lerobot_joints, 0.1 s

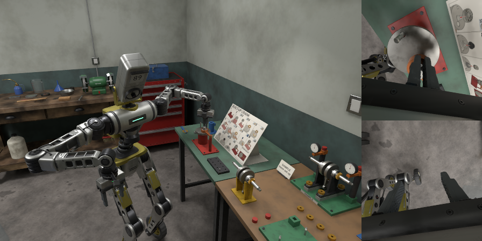R joints 62 80 -62 127 -93 93 -134, 330 -321 132, 0 0 -100, 0 -100 0, 70. L joints 85 126 -87 118 -88 89 105, 173 534 149, 0 0 -100, 92 39 0, 6. Torso joints 377. Base. Camera 1132 -723 850, -64 67 -39, 73 69 -2
{"right_j1.pos": 61.6, "right_j2.pos": 80.4, "right_j3.pos": -61.6, "right_j4.pos": 127.1, "right_j5.pos": -93.4, "right_j6.pos": 92.8, "right_j7.pos": -134.4, "right_grip.pos": 64, "left_j1.pos": 85.5, "left_j2.pos": 126.3, "left_j3.pos": -86.6, "left_j4.pos": 118.2, "left_j5.pos": -87.7, "left_j6.pos": 88.5, "left_j7.pos": 105.2, "left_grip.pos": 5, "t1.pos": 376.6, "forward.pos": 0.0, "left.pos": 0.0, "turn_left.pos": 0.0}

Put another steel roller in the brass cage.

{"right_j1.pos": 61.6, "right_j2.pos": 80.4, "right_j3.pos": -61.6, "right_j4.pos": 127.1, "right_j5.pos": -93.4, "right_j6.pos": 92.8, "right_j7.pos": -134.4, "right_grip.pos": 64, "left_j1.pos": 85.4, "left_j2.pos": 126.3, "left_j3.pos": -87.1, "left_j4.pos": 118.2, "left_j5.pos": -87.9, "left_j6.pos": 88.0, "left_j7.pos": 105.2, "left_grip.pos": 19, "t1.pos": 376.6, "forward.pos": 0.1, "left.pos": 0.0, "turn_left.pos": 0.0}
